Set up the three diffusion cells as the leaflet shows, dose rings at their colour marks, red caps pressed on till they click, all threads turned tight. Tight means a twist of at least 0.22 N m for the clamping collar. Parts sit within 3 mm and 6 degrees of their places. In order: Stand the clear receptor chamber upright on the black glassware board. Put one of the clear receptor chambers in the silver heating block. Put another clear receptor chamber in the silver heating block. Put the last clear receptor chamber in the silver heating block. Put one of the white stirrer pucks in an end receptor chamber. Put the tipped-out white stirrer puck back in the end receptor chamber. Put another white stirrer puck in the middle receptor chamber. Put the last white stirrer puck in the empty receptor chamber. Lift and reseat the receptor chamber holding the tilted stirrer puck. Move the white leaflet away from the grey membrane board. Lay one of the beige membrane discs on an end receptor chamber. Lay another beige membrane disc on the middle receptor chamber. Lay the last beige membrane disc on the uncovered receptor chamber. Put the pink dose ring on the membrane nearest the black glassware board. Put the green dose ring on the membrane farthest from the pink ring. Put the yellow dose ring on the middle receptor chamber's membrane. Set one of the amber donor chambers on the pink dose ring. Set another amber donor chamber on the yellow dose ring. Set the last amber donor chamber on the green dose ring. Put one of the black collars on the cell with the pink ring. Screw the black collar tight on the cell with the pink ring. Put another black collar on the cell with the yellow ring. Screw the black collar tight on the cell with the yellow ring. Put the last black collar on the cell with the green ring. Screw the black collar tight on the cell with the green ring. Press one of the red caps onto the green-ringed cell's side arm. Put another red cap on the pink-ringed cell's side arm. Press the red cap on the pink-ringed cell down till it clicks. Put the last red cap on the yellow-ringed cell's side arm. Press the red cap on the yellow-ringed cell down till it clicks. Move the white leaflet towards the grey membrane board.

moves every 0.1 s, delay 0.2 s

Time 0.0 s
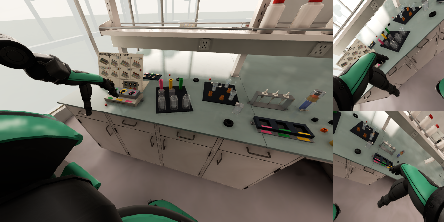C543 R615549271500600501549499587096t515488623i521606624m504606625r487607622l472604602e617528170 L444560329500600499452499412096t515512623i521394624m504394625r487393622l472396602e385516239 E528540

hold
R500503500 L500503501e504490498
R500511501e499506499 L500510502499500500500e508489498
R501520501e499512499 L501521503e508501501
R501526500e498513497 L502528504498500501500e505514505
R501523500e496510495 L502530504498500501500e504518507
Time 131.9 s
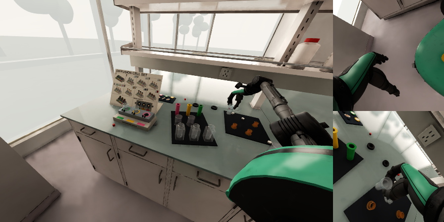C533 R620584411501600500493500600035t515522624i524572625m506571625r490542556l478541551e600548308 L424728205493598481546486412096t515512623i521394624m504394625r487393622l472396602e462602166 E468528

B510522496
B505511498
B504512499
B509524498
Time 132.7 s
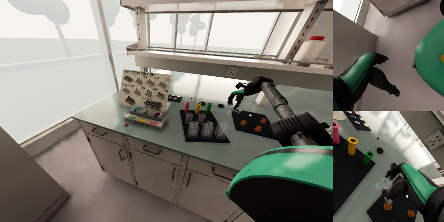C533 R620585410500600500493500600035t515522624i524572625m506571625r490542556l478541551e599548307 L424728204492598480546486412096t515512623i521394624m504394625r487393622l472396602e461602165 E468528

B520552497
B517545498
B513535498
B508521498
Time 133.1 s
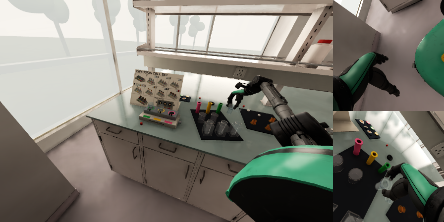C533 R620584411501600500493500600035t515522624i524572625m506571625r490542556l478541551e602548308 L424728205493598481546486412096t515512623i521394624m504394625r487393622l472396602e464602166 E468528

hold
hold
hold
hold
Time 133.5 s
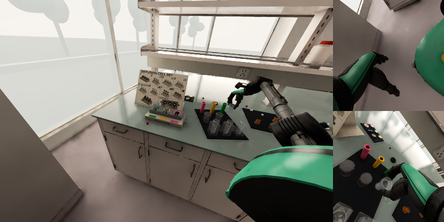C533 R620584411501600500493500600035t515522624i524572625m506571625r490542556l478541551e600548308 L424728205493598481546486412096t515512623i521394624m504394625r487393622l472396602e461602165 E468528

hold
hold
hold
hold
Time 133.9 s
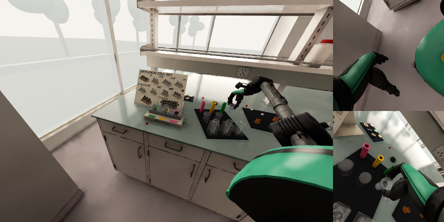C533 R620584411501600500493500600035t515522624i524572625m506571625r490542556l478541551e600548308 L424728205493598481546486412096t515512623i521394624m504394625r487393622l472396602e461602165 E468528

hold
hold
R496493500500504500500
R490488500500509500500
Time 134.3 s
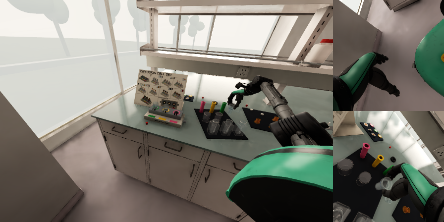C533 R620584410500600500493500600035t515522624i524572625m506571625r490542556l478541551e599548307 L424728205493598481546486412096t515512623i521394624m504394625r487393622l472396602e461602165 E468528

R476487500500514500500
R462490500500517500500
R451494501500517500500
R446497502500515500500
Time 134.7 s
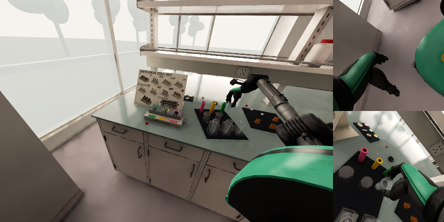C533 R611580411501600500511500599035t515522624i524572625m506571625r490542556l478541551e603548304 L424728205493598481546486412096t515512623i521394624m504394625r487393622l472396602e461602165 E468528

R444499502500514500500
R445501502500513500500
R446501502500513500500
R445501501500512500500
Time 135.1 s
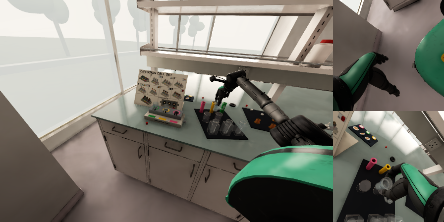C533 R589580412502600500532499595035t515522624i524572625m506571625r490542556l478541551e598552308 L424728205493598481546486412096t515512623i521394624m504394625r487393622l472396602e461602165 E468528

R445501501500512500500
R445501501500512500500t501516496i498491498m501494498r500501499
R445501502500513500500
R445501502500514500500
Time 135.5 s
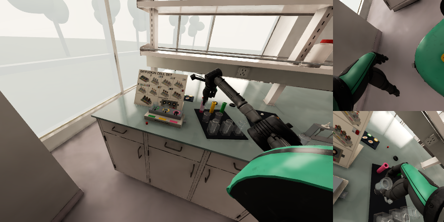C533 R569580413501600500546499589035t515522624i524572625m506571625r490542556l478541551e589556313 L424728205493598481546486412096t515512623i521394624m504394625r487393622l472396602e461602165 E468528

R445501501500514499500
R446500500500515499500
R448500500500517499500
R452500501500517500500
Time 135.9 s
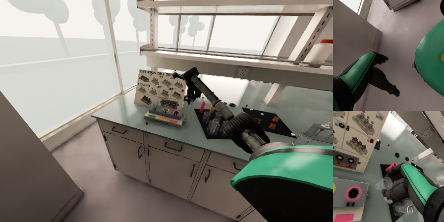C533 R547581413502600500563499578035t515522624i523572625m507571625r490543556l478541551e571559321 L424728205493598481546486412096t515512623i521394624m504394625r487393622l472396602e461602165 E468528

R463500501500514500500
R476500500500511499500
R489501499500507499500
R495501500500503500500
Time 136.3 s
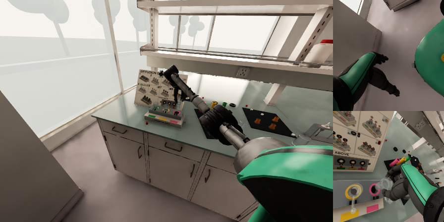C533 R529581414502600499579498562035t515522624i523572625m507571625r490543556l478541551e550555325 L424728205493598481546486412096t515512623i521394624m504394625r487393622l472396602e461602165 E468528

hold
hold
R500499500500500500500
hold
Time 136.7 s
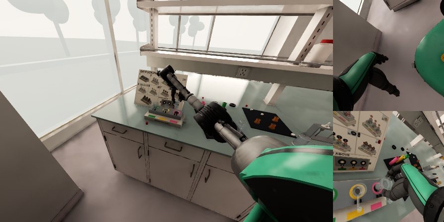C533 R527581414503600499581498558035t515522624i523572625m507571625r490543556l478541551e545553326 L424728205493598481546486412096t515512623i521394624m504394625r487393622l472396602e461602165 E468528

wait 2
R500501499500501500500
R501503498
R502505498500501500500
R503505498500502500500
R502505498
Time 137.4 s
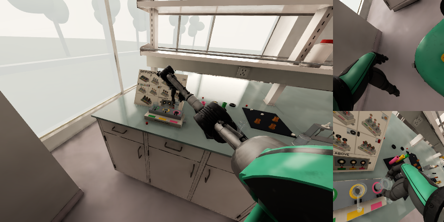C533 R527583413503600499582498557035t515522624i523572625m507571625r490543556l478541551e545554326 L424728205493598481546486412096t515512623i521394624m504394625r487393622l472396602e461602165 E468528

R502504498500501500500
R502505498500501500500
R502505498
R501505499500501500500
